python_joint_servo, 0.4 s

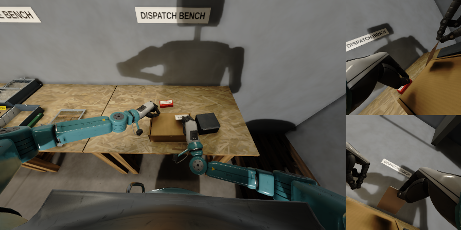R joints 27 27 -82 100 -80 -70 118, 445 -36 180, 88 27 -39, 43 -8 90, 0, tips 15 41 123, 17 51 125, 7 45 63. L joints 53 47 -86 99 -31 -16 107, 509 103 144, 37 -44 -82, -74 40 -55, 0, tips 15 -38 124, 18 -49 125, 7 -44 68. Torso joints 492. Base. Head 2 51. Camera 98 3 643, 63 3 -78, 4 -100 0
right.servo_j([0.463, 0.464, -1.428, 1.750, -1.390, -1.221, 2.065])
right.gripper.move(0.000)
right.move_thumb(0.015, 0.041, 0.123)
right.move_index(0.017, 0.051, 0.125)
right.move_middle(0.007, 0.045, 0.063)
left.servo_j([0.920, 0.828, -1.508, 1.727, -0.543, -0.284, 1.865])
left.gripper.move(0.000)
left.move_thumb(0.015, -0.038, 0.124)
left.move_index(0.018, -0.049, 0.125)
left.move_middle(0.007, -0.044, 0.068)
torso.move(0.492)
base.move(0.000, 0.000, 0.000)
head.move(0.041, 0.895)

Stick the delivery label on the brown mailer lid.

right.servo_j([0.454, 0.233, -1.425, 1.558, -1.400, -1.278, 2.044])
right.move_thumb(0.016, 0.048, 0.121)
right.move_index(0.018, 0.042, 0.122)
right.move_middle(0.007, 0.044, 0.064)
left.servo_j([0.922, 0.828, -1.509, 1.728, -0.541, -0.285, 1.864])
left.move_thumb(0.015, -0.042, 0.122)
left.move_index(0.018, -0.050, 0.125)
left.move_middle(0.006, -0.044, 0.069)
